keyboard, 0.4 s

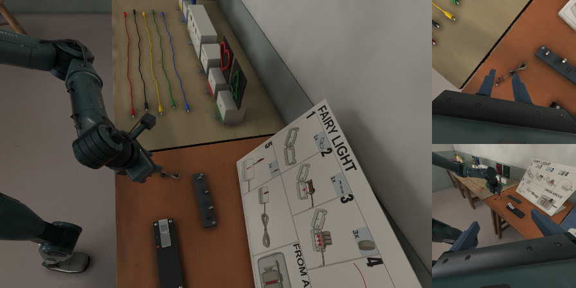R -255 320 -130, 41 35 84, 91 -21 -36, 110. L -101 529 330, 29 86 42, 65 14 -75, 36. Base. Camera 1390, 10 79 60, 99 -12 0

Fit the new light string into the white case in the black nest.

L> a13 f3 i6 q23 l8
